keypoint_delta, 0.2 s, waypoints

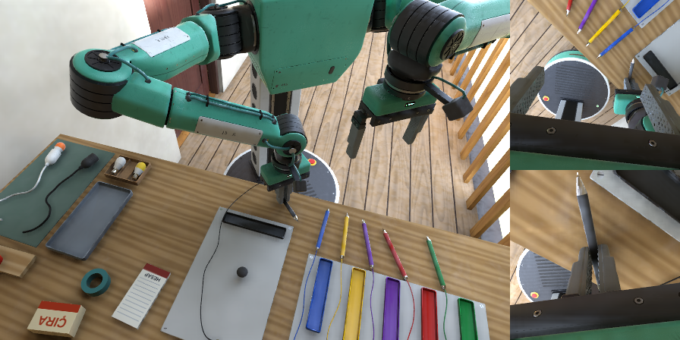R 74 684 509, 1 100 -5, -91 -1 -42, 8. L 233 420 436, 0 100 0, -95 0 -31, 110. Camera 1514, 0 75 66, 100 0 0

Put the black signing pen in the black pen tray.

R488466498501499479517499486 L500500500500500500500500500
